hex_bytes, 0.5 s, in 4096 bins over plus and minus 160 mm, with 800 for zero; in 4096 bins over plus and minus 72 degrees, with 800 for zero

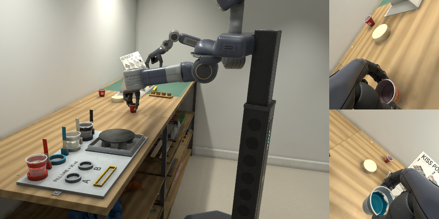R -53 317 1904, 0 100 0, -98 0 22, 51, tips 15 12 124, 23 77 126, 6 78 125, -10 43 56, -22 42 51. L -162 496 1695, 0 100 0, 66 0 -75, 40, tips 15 -16 125, 23 -72 126, 7 -72 126, -10 -40 66, -21 -39 60. Base. Camera 538, 1 29 96, 100 -4 0

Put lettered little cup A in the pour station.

800800800800800800A0B8008008008008008008008008008008008008008008008048007F380680A80EC3180F7AC7E88028147F77F78217F58018037DA80A80A7E1800800800
